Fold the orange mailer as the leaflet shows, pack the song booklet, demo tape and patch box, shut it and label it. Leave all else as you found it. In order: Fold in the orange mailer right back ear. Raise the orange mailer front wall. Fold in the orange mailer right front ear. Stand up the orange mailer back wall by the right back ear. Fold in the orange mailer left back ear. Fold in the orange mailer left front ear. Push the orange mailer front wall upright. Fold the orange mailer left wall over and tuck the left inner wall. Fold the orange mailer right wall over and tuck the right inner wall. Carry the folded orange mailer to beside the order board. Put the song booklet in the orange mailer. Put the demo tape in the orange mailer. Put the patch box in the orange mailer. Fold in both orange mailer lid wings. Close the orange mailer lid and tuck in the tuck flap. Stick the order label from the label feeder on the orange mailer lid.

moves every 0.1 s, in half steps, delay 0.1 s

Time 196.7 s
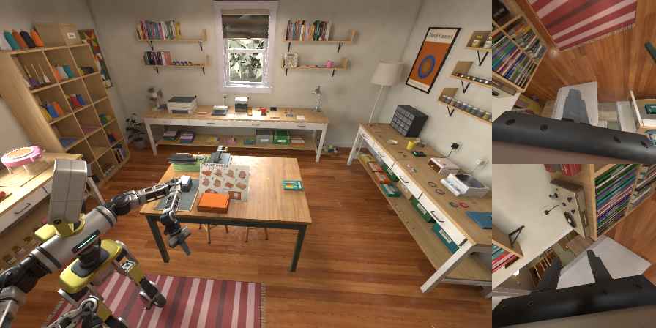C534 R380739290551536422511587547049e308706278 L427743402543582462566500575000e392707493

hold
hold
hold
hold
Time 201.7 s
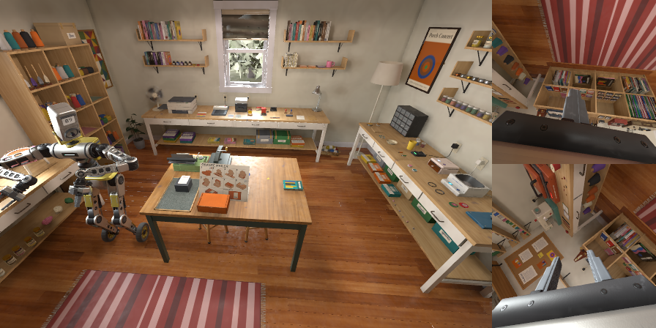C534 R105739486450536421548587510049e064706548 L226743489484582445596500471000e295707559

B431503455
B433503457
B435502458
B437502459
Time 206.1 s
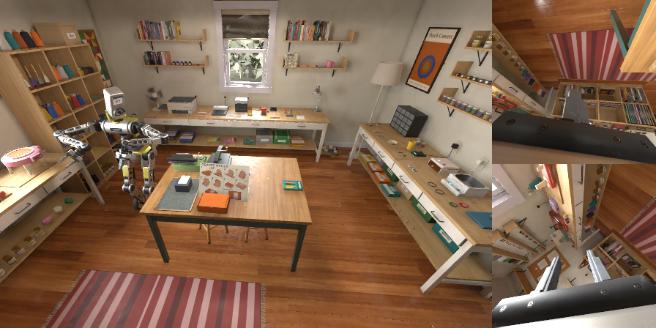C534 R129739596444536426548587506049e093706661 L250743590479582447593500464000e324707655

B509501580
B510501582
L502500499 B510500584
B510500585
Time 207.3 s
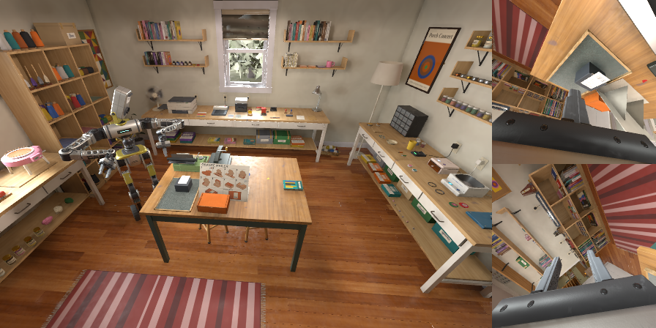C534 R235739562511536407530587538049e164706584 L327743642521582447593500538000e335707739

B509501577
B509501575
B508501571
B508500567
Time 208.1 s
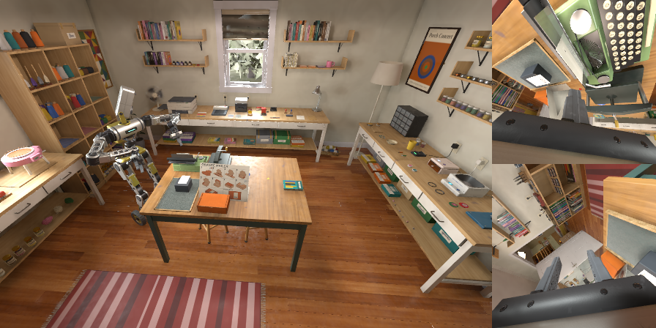C534 R297739580549536421512587547049e222706571 L347743691542582461568500573000e314707783

L499500498 B506500546
B505500541
B504500535
R498498501 B503500529
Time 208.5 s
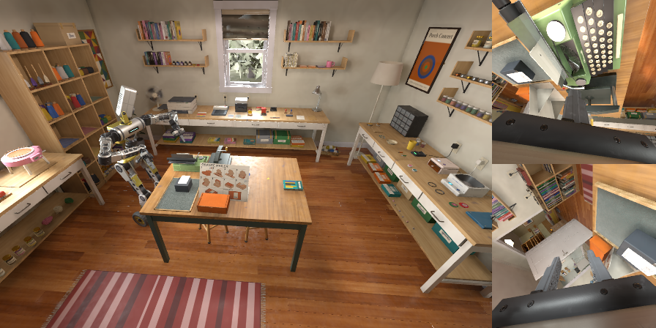C534 R315739591559536428505587548049e242706572 L349743708547582467557500582000e303707795

B503500523
R499500498 B502500518
R498500496500502500500 L501500497 B501500512
B501500506
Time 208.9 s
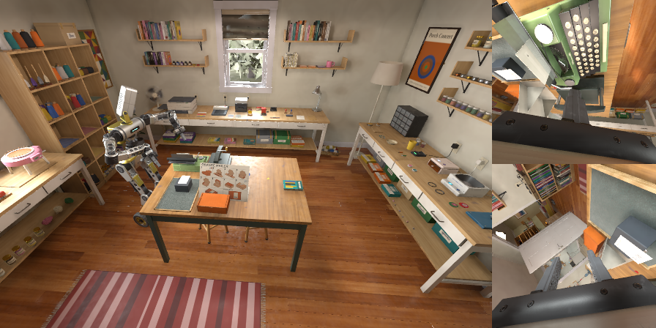C534 R323739598565536433502587549049e253706574 L349743717549582471551500586000e297707801

hold
L500500500
hold
hold
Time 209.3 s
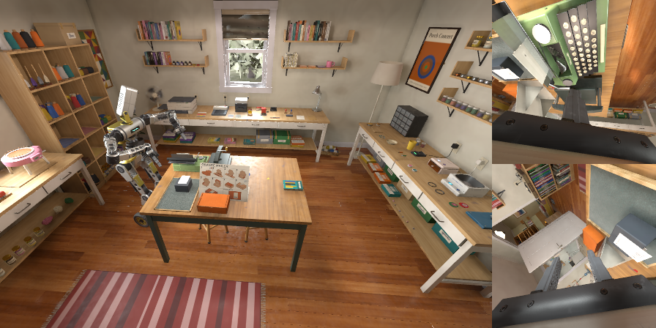C534 R324739599565536433501587549049e254706574 L349743718549582471550500587000e296707801

hold
R503504503
R525522522
R549542542502502499508
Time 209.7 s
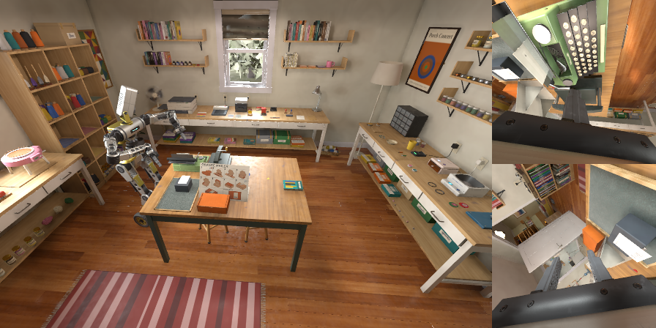C534 R325739600565536433502587549049e254706574 L349743718549582471550500587000e296707801

R561554550
R561556550502502499500
R558556549502502499500
R559554551504502498500e550530561
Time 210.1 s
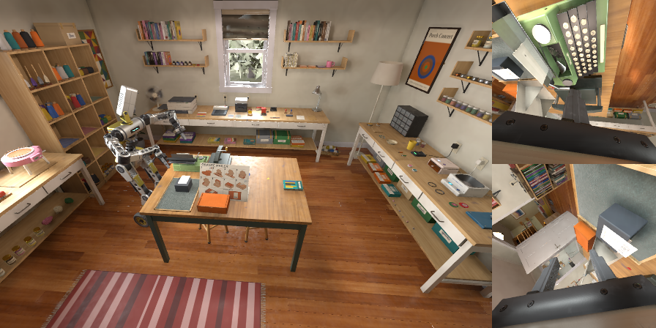C534 R337751610564537432503587550057e267713584 L349743718549582471550500587000e296707801

R559554551e547526565
R555556548502502499500
R538564532
R518568516
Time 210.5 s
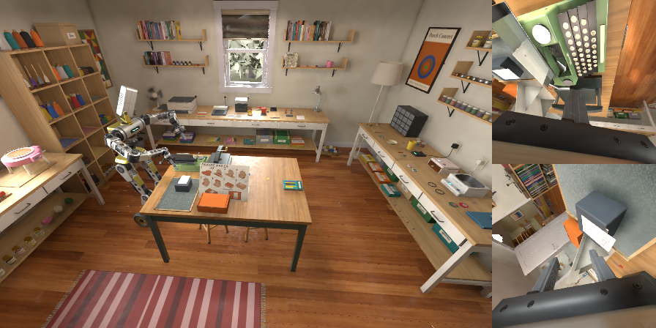C534 R349763621562537431505586551057e278720599 L349743718549582471550500587000e296707801

R507550506
R503524503
R500508500
R500504500
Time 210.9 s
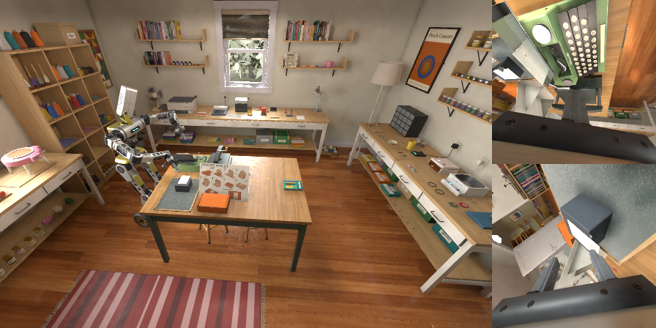C534 R351772622563537431505586551057e279726604 L349743718549582471550500587000e296707801

R500502500
hold
hold
R497524499
R497546499
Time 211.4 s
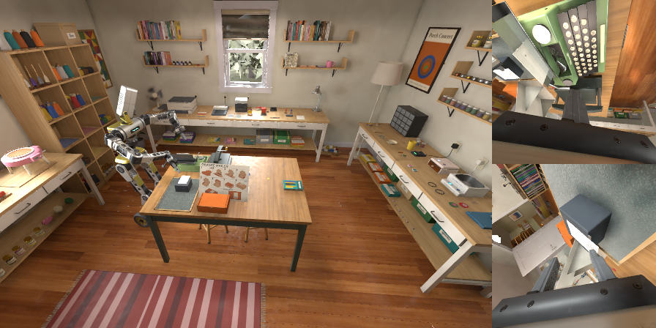C534 R351773622563537432505586551057e278726604 L349743718549582471550500587000e296707801

R500548500e499516513
R504536500
R516522497
R530510494
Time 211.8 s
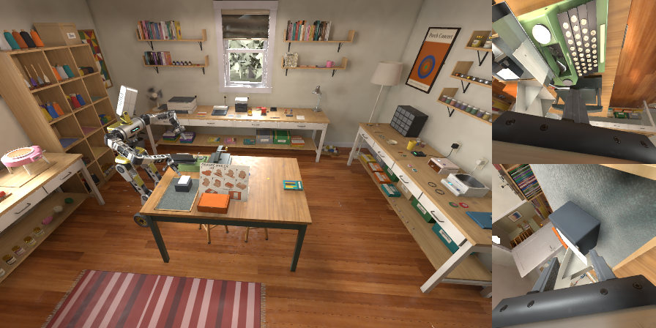C534 R351782622563537431504586551057e278730607 L349743718549582471550500587000e296707801

R544502492
R551500491
R547498493
R536498493
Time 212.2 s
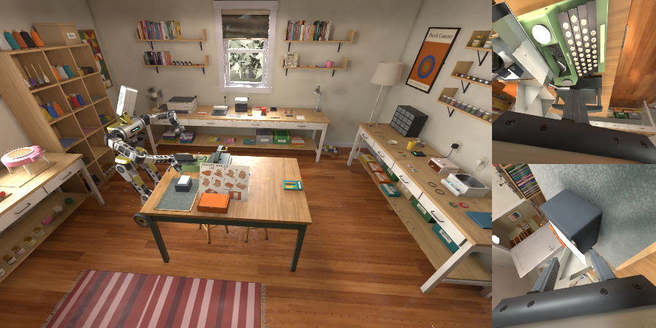C534 R361783620563537431505586551057e280730611 L349743718549582471550500587000e296707801

R520500496
R508500499
hold
hold
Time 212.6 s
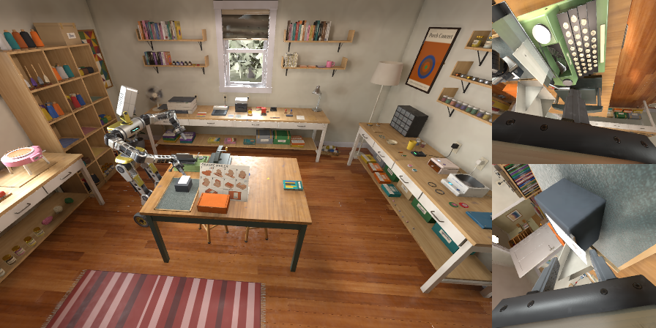C534 R365782619563537431504586551057e281730614 L349743718549582471550500587000e296707801

R500500500502500499460
R500500500502500499460
R500500500500500500460
R500500500500500500481
hold
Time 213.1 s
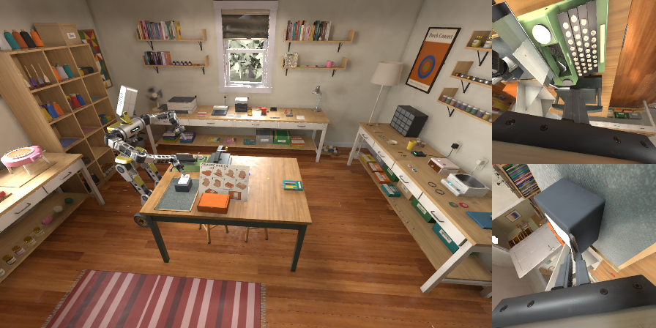C534 R365782619563538432505586551007e281730614 L349743718549582471550500587000e296707801

hold
hold
hold
R499484507
R500466515
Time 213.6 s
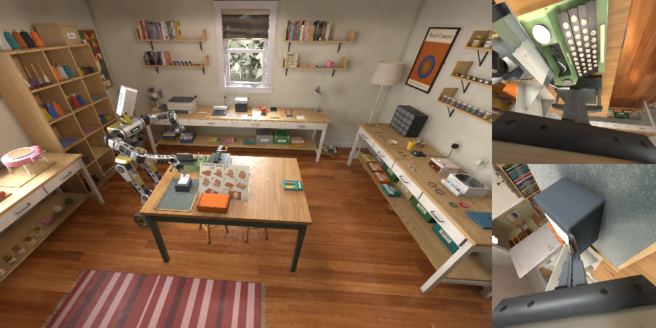C534 R365782619563538432505586552000e281730614 L349743718549582471550500587000e296707801

R502450525
R503442527498496501500e511466495
R499438529496482502500
R493436529494466501500
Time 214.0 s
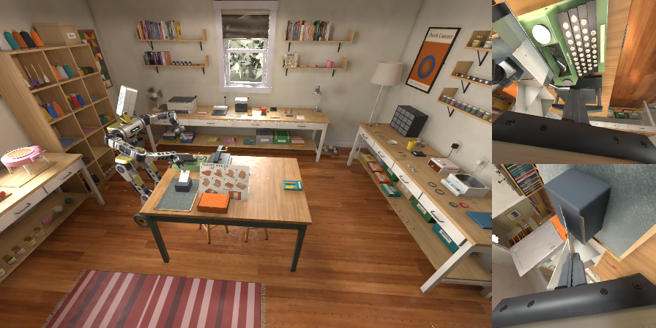C534 R365773624564538433504586551000e283726613 L349743718549582471550500587000e296707801

R481446526494454501500
R466460523494446501500
R456470519491444499500e451460412
R450476519491442499500e445458417
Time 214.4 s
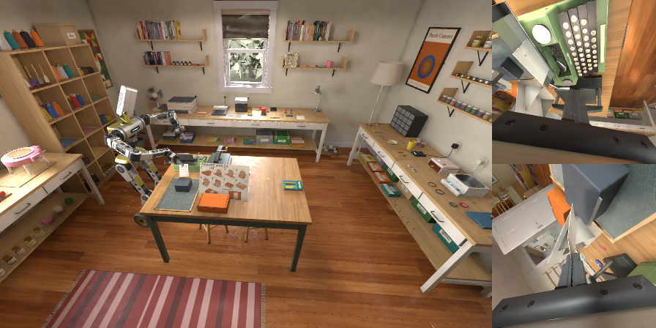C534 R361761630582535454488588546000e278717599 L349743718549582471550500587000e296707801

R450478519492442501500e439460424
R448478520492444501500e432464429
R450478519492442501500e430464439
R450476521494442501500e426466445
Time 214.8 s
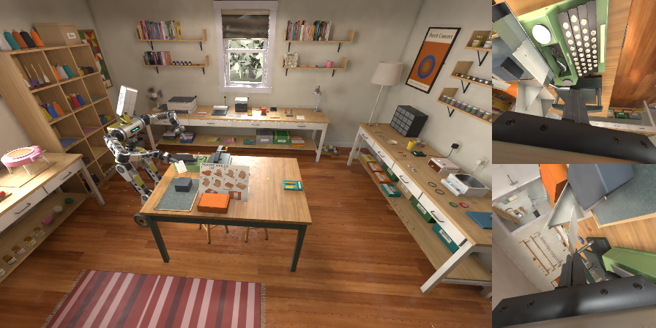C534 R350756634594534490471590531000e265709582 L349743718549582471550500587000e296707801

R452474521494442501500e424464450
R452474521492442501500
R452474521491442499500
R451474519491442499500
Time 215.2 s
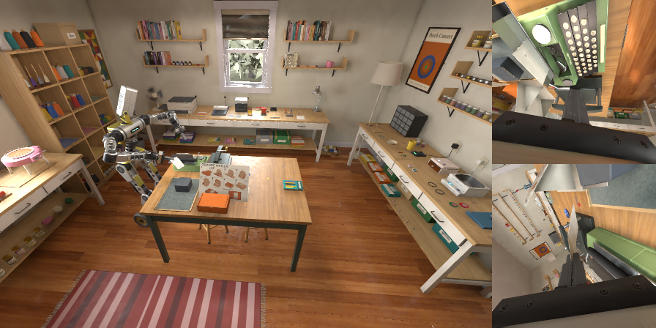C534 R339750639589535528461591511000e250701571 L349743718549582471550500587000e296708801

R451476519492442501500
R451476519492444501500
R455478517492446501500
R459482516494452501500
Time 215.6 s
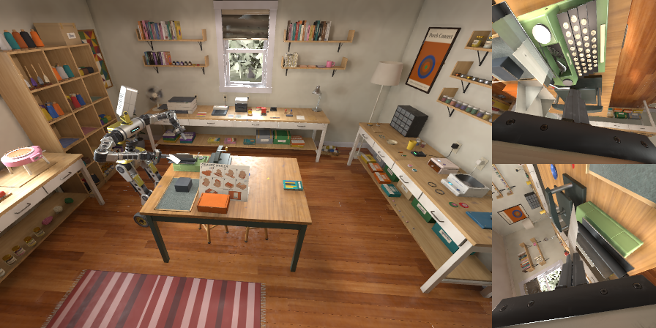C534 R327744643567538563462591486000e237695567 L349743718549582471550500587000e296707801

R473488509496470502500
R487494506498484501500
R495498504
R498498501
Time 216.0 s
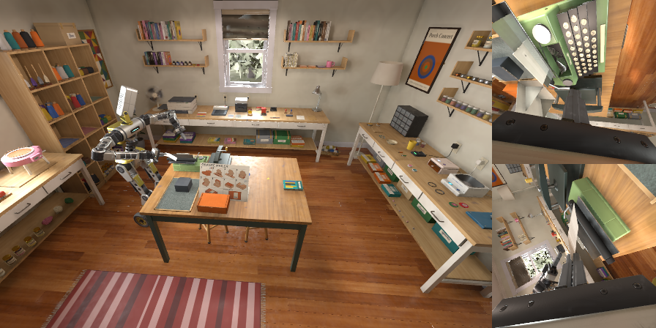C534 R322742645554540574465591476000e237694567 L349743718549582471550500587000e296707801

R500498500500498500500
R500500500
hold
hold
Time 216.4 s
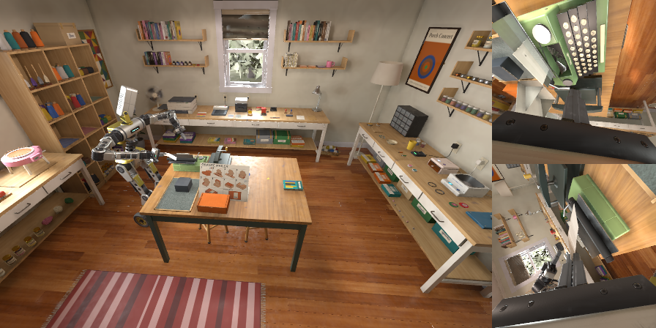C534 R322741645552540575466591475000e237694567 L349743718549582471550500587000e296707801

hold
B500500496
B499500489
B498500482
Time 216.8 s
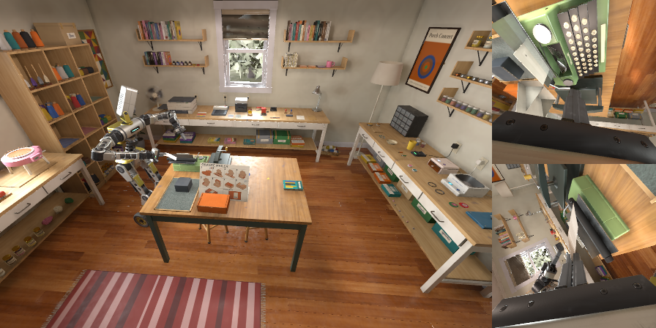C534 R321741644553540575466591476000e236694567 L349743717549582471551500586000e296707801

B497500474
L499500498 B496500467
R499500498 B495500460
B494500454
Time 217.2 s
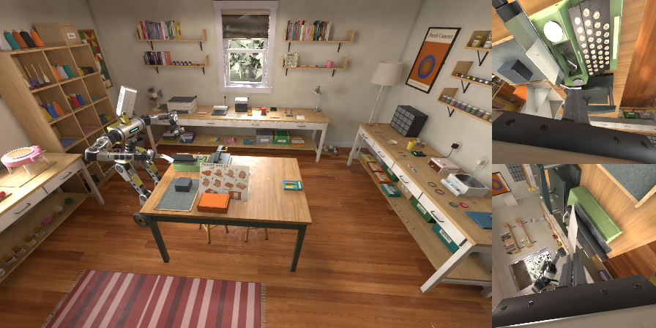C534 R315742636559540570464591479000e225694566 L349743707546582467558500582000e303707795

B494500447
B493501441
L501500497 B492501436
B492501432
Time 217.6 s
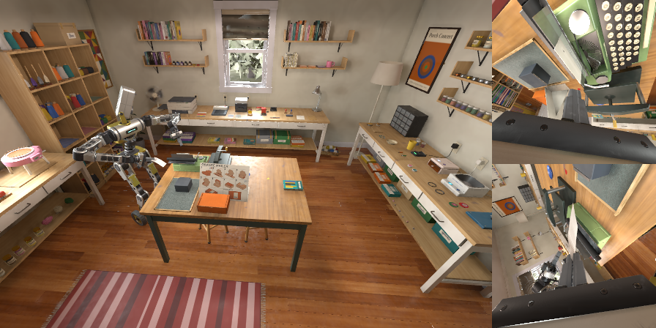C534 R302742622570540559461591485000e202694568 L346743686540582460571500571000e315708782

R497500499500502500500 B492500427
B491500424
B491501421
B491501419
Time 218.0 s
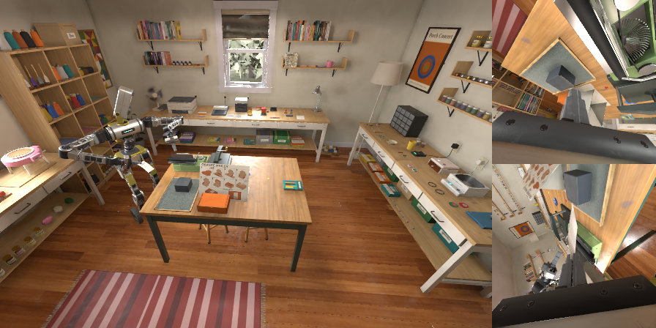C534 R279742607582540541458591495000e171694576 L337743659530582452584500554000e328708760

B490501417
B490500416
B490501416
B490501417
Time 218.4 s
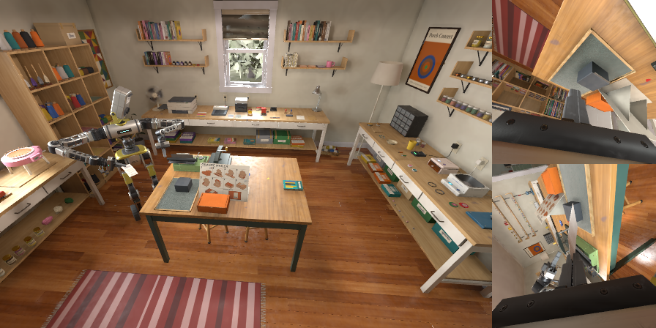C534 R251741597589540520458591505000e140694593 L321743633517582446595500531000e337708733

B491501418
B491500420
B491500423
B491501427
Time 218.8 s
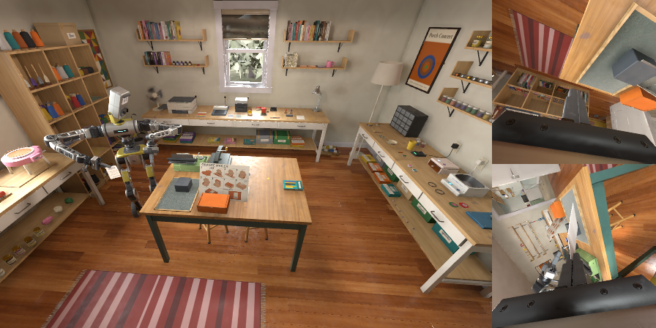C534 R223742593592540497461591515000e113694618 L299743611504582443600500507000e339708704

B492501430
B493501435
R502500499 B493500440
B493500445
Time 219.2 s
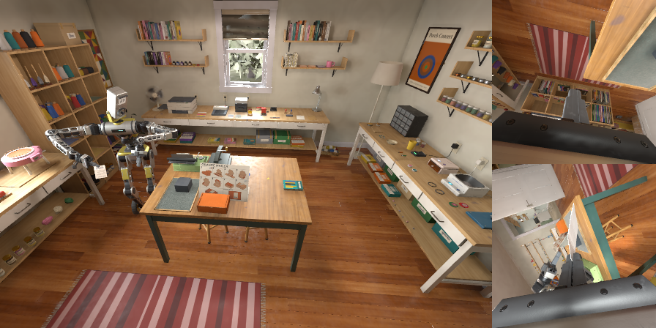C534 R199742596589540479465591523000e096694644 L277743598492582444599500486000e335708680

B494500451
L501500502 B495500458
L503500501 B496500465
B497500472
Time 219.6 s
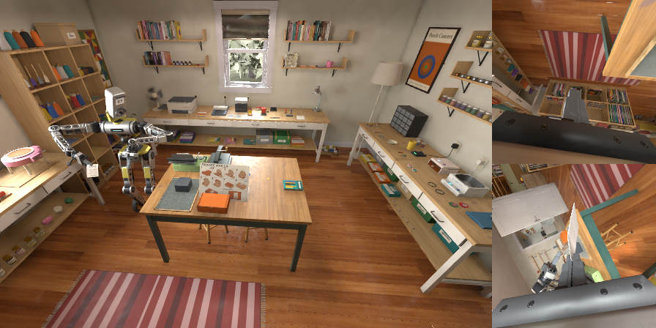C534 R183741601585540466468591528000e087694664 L260743592484582445596500472000e329708664

R502500499500498500500 B498500479
B499500487
L502500499
hold
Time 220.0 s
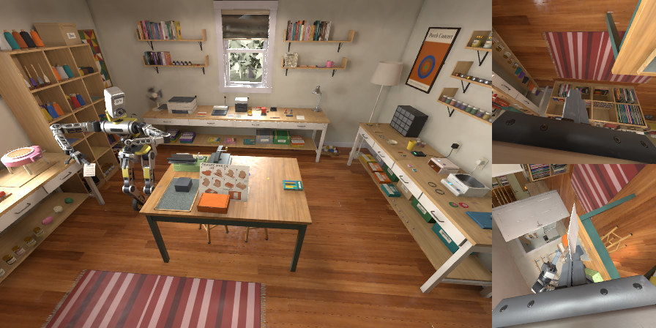C534 R177741603584540462470591529000e084694672 L254743590481582446594500467000e325708657

hold
hold
hold
B501500500
B504500500
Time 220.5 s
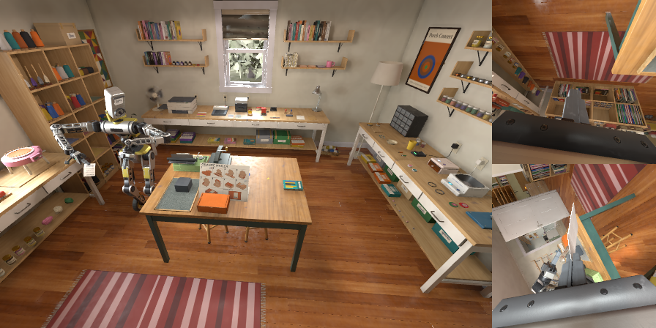C534 R177741603584540463470591529000e084694672 L254743590481582446594500467000e325707657

B510500500
B516500500
B522500500
B527500501
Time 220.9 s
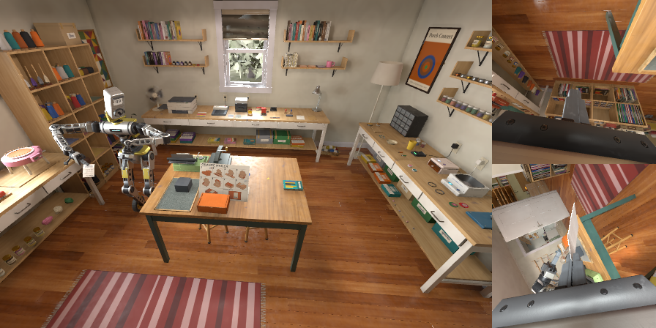C534 R177741600584540462469591529000e084694668 L254743587481582446594500467000e325707654

B532500501
B537500501
B541500500
B546500500
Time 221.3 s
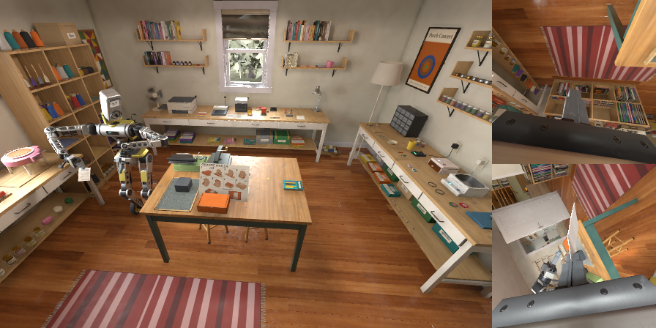C534 R176741586584540463469591529000e083694655 L253743573481582446594500467000e324707641

B550500501
B555500501
B558500501
B562500501
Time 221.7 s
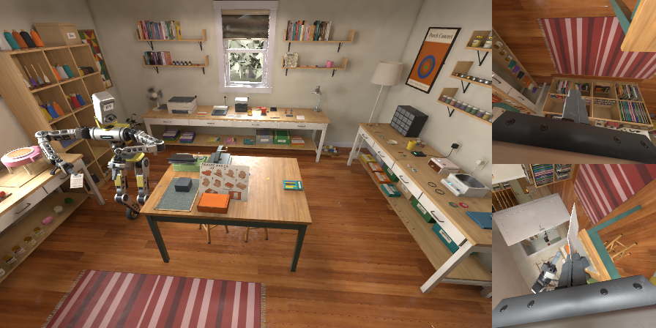C534 R174741561584540463469591529000e081694627 L251743549481582446595500467000e322707613

B564500501
B567500501
B569500501
B571500501
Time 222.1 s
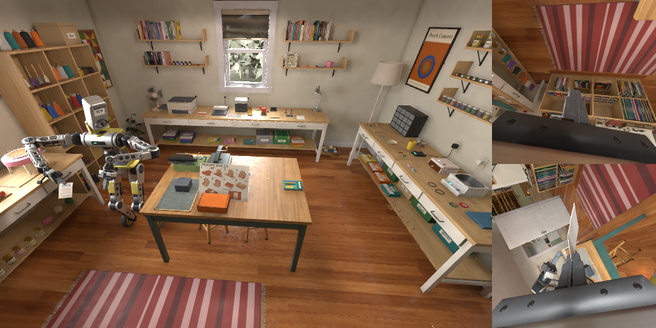C534 R173741537584540463469591529000e080694605 L250743524481582446595500468000e321707592

B573500501
B574501502
B574501502
B574500501
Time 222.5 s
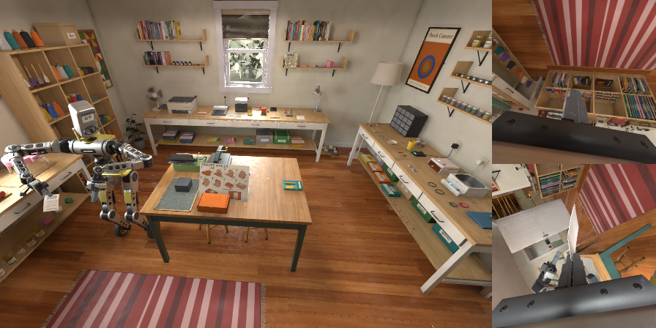C534 R171741505584540463469591529000e078694573 L248743493482582446595500468000e319707561

B574499501
B574500501
B572500501
B570500501
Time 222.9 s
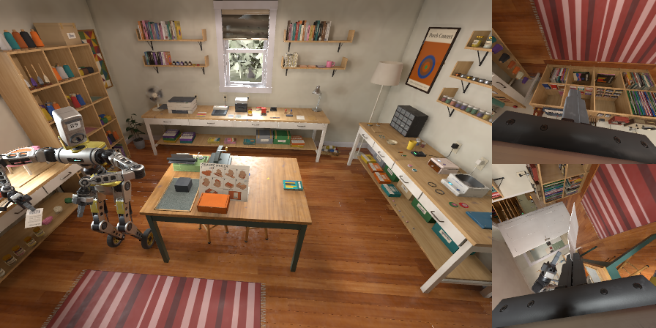C534 R169742473584540464469591529000e076694540 L247743461482582446595500468000e317707529

B569500501
B567500501
B564500501
B560500501
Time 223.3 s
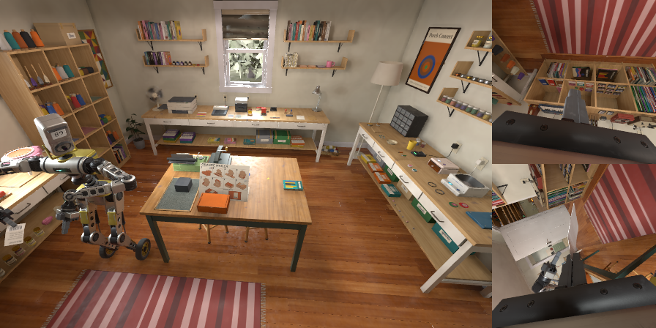C534 R168742442584540464469591529000e074694510 L245743431482582446595500469000e315707499

B557500501
B553500501
B549500501
B545500501
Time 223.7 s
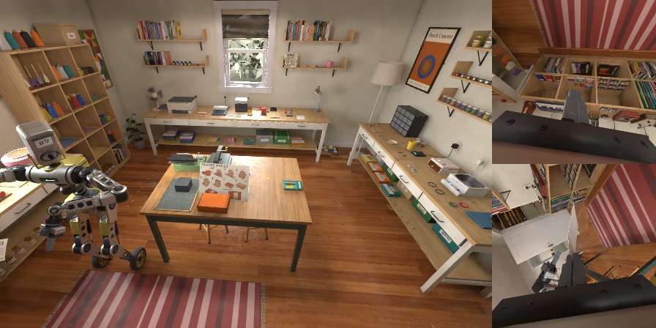C534 R167742417584540464469591529000e073694485 L244743406482582446595500469000e314707475

B540500501
B535501501
B530501500
B525500500
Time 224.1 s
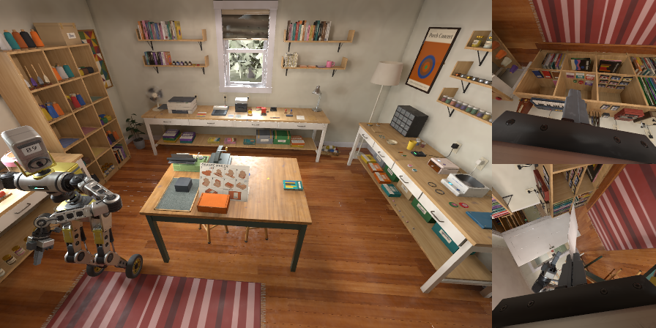C534 R166742399584540465469591529000e072694466 L243743388482582446595500469000e313707457

B520499500
B514500500
B508500500
hold
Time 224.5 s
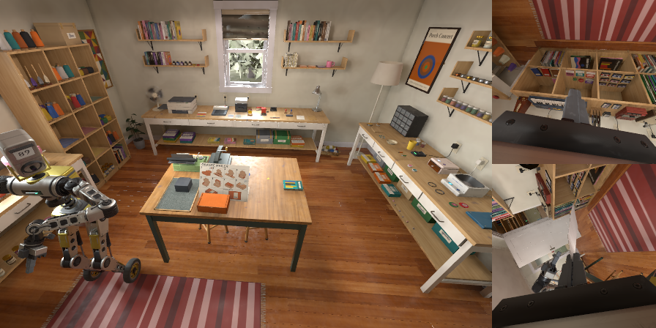C534 R166742390584540465469591529000e071694457 L243743379482582446595500469000e313707448

hold
hold
hold
hold
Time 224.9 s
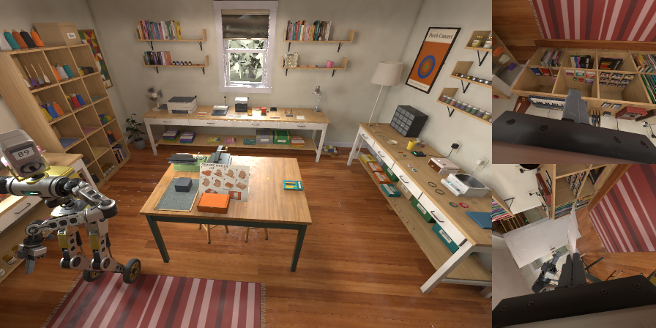C534 R166741390584540465469591528000e071694457 L243743379482582446595500469000e313707448

B501500501
B503500504
B506500509
B509500514
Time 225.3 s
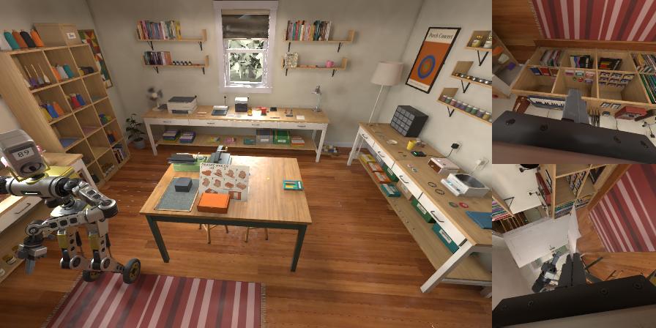C534 R167741389585540465469591528000e071694456 L244743379483582446595500470000e313707448

B511500518
B514500523
B517501527
R502500499 L502500499 B520501531
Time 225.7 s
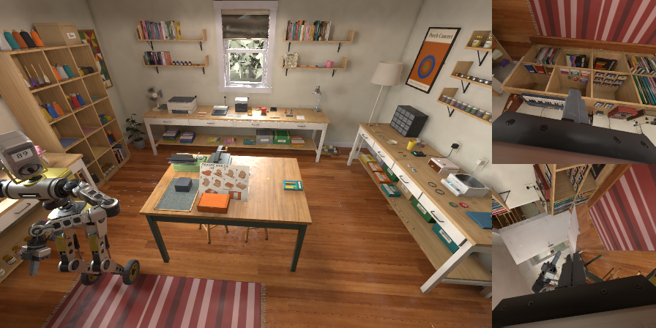C534 R173741382587540470467591526000e074694445 L251743377486582445597500476000e315707450

B523501535
B525501540
B527501544
B530501548
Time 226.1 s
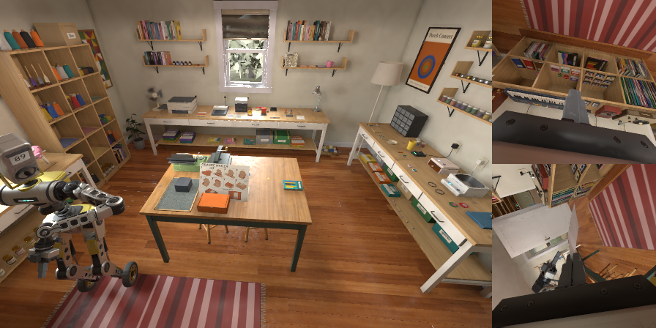C534 R187741371589540480464591522000e081694423 L265743374492582444599500487000e320707453

B533501551
L500502500 B535502555
B537502558
R503500501 B539502562
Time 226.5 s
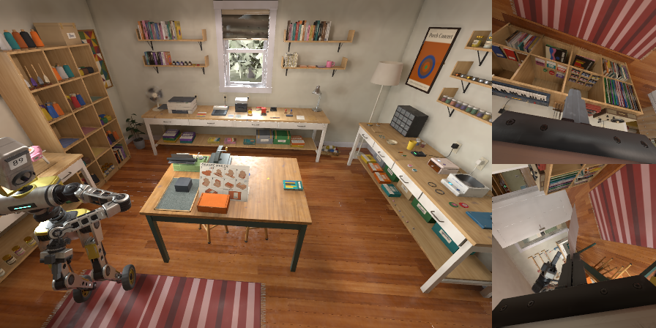C534 R208741357591540495461591516000e094694392 L284743372501582443600500503000e326707459

B541502565
L502500499 B543503568
B544503571
B546503573
